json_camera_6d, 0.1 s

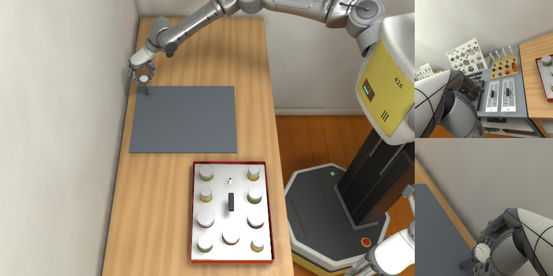R -259 -240 1557, 0 55 84, -92 33 -21, 31, tips 15 26 134, 26 73 136, 7 73 135, -11 44 65. L 379 296 890, 0 55 83, 85 -44 28, 104, tips 9 10 133, 25 -112 135, 6 -113 135, -11 -113 131. Base. Camera 1268, 0 -55 -83
{"right": {"position": [-0.259, -0.240, 1.557], "rotation": [0.393, 0.767, -0.506, -0.919, 0.330, -0.214], "gripper": 0.031, "thumb": [0.015, 0.026, 0.134], "index": [0.026, 0.073, 0.136], "middle": [0.007, 0.073, 0.135], "ring": [-0.011, 0.044, 0.065]}, "left": {"position": [0.379, 0.296, 0.890], "rotation": [-0.519, -0.713, 0.472, 0.855, -0.435, 0.283], "gripper": 0.104, "thumb": [0.009, 0.010, 0.133], "index": [0.025, -0.112, 0.135], "middle": [0.006, -0.113, 0.135], "ring": [-0.011, -0.113, 0.131]}, "base": [0.000, 0.000, 0.000]}

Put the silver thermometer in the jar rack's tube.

{"right": {"position": [-0.255, -0.254, 1.529], "rotation": [0.394, 0.766, -0.507, -0.919, 0.332, -0.212], "gripper": 0.016, "thumb": [0.015, 0.039, 0.131], "index": [0.025, 0.066, 0.134], "middle": [0.007, 0.067, 0.133], "ring": [-0.010, 0.045, 0.062]}, "left": {"position": [0.379, 0.296, 0.890], "rotation": [-0.519, -0.713, 0.472, 0.855, -0.435, 0.283], "gripper": 0.104, "thumb": [0.009, 0.010, 0.133], "index": [0.025, -0.112, 0.135], "middle": [0.006, -0.113, 0.135], "ring": [-0.011, -0.113, 0.131]}, "base": [0.000, 0.000, 0.000]}
